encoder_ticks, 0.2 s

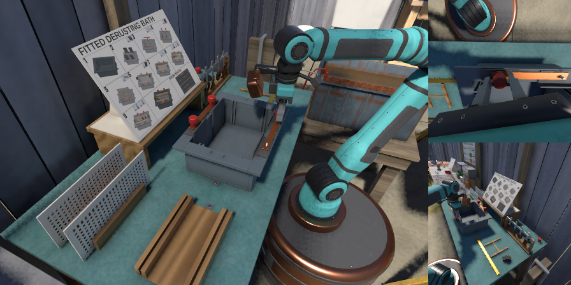R joints -42 -30 116 0 94 21, 271 189 154, 0 0 -100, -35 93 0, 36. Base. Camera 84 910 639, 39 -65 -65, -86 -52 0
1568,1703,3373,2046,3118,2291,36,0,0,2048

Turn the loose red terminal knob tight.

1569,1703,3373,2045,3118,1864,36,0,0,2048
